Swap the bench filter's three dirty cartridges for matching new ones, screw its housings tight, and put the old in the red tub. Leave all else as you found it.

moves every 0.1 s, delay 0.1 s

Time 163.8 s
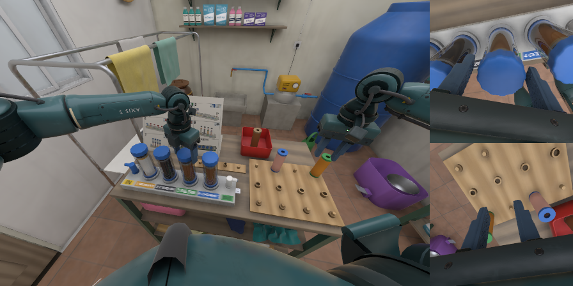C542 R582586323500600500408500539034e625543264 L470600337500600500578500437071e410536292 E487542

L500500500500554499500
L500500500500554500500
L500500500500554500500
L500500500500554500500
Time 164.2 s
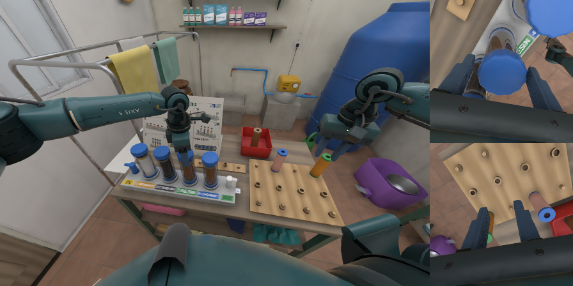C542 R582586323500600500408500539034e625543264 L470600337500600500510500401071e410537292 E487542

L500500500500555500500e500500500
L500500500500554500500
L500500500500554500500
L500501500500554500500
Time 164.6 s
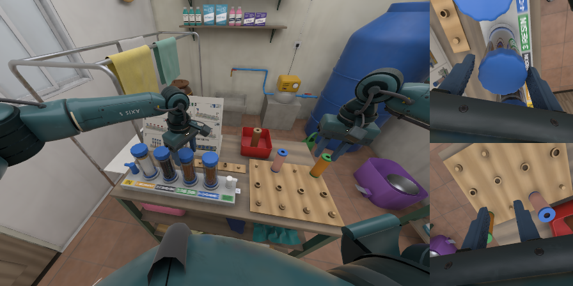C542 R582586323500600500408500539034e625543264 L470600337500600500436500423071e409538292 E487542

L500500500500551500460
L500500500500531500460
L500500500500507500460
L501500500500479500460
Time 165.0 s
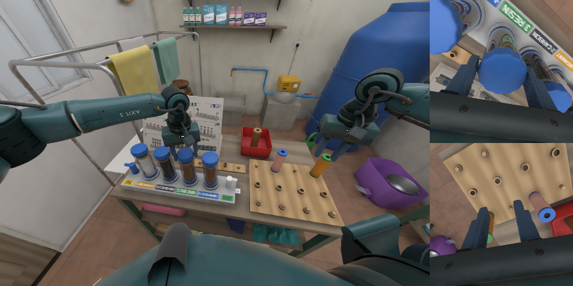C542 R582586323500600500408500539034e625543264 L470601337500600500402500478057e409539292 E487542

L501500500500458500490
L501500500500448500490e501495500
L501500500500446500490
L501500501500446500500
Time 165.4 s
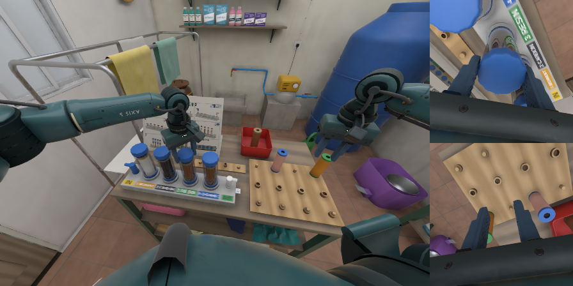C542 R583586323500600500408500539034e625543264 L470601337500600500424500435057e409538292 E487542

L501500501500445500500
L501500501500445500500
L501500501500446500500
L501500501500446500500
